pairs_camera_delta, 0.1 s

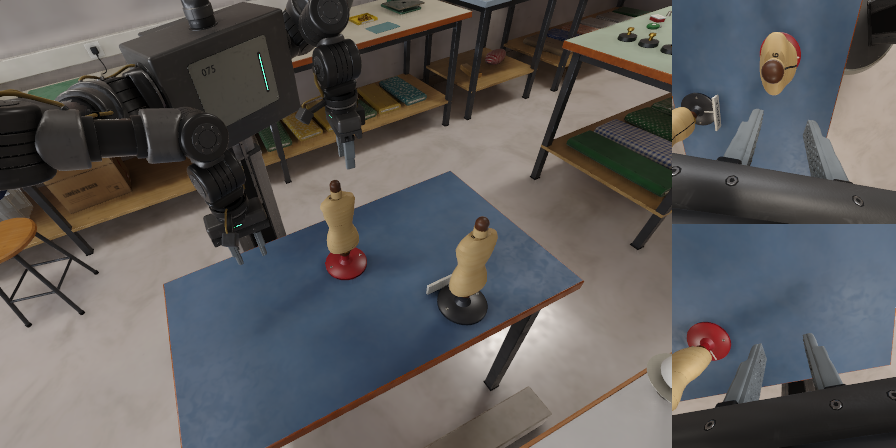R -181 63 756, 11 70 71, -90 37 -22, 41. L 24 -152 809, 11 71 70, -28 -65 70, 44. Base. Camera 809, -11 -70 -71

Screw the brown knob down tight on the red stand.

R: position x=+0 y=+0 z=+0 rotation rx=-0.1 ry=+0.0 rz=+0.0 | L: position x=+35 y=-48 z=+6 rotation rx=+0.2 ry=-0.1 rz=+0.0 | base forward=+0 left=+0 turn_left=+0.0
